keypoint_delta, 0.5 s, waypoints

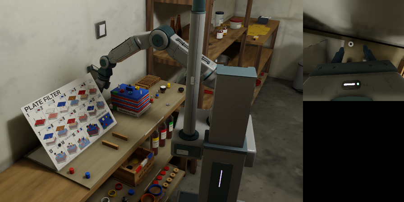R -305 729 1382, -35 94 3, 23 6 97, 60. Base. Camera 833, 0 48 88, 100 0 0

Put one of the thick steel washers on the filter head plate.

R483578491495502511494494511 B500500500
